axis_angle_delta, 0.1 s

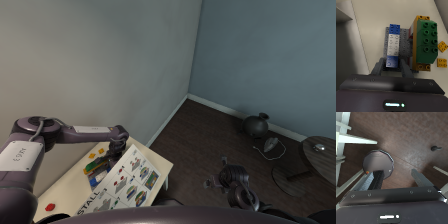R 242 -251 116, 0 0 -100, 0 -100 0, 110. L 347 342 46, -31 40 -86, 79 61 0, 45. Base. Camera 132 -1 801, 66 -1 -75, -2 -100 0

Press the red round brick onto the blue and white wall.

right position: 0.0 0.0 0.0; rotation: 0.48 -0.87 -0.12 0.1
left position: 0.0 0.0 0.1; rotation: -0.88 -0.45 -0.16 0.1
base: 0.0 0.0 0.0
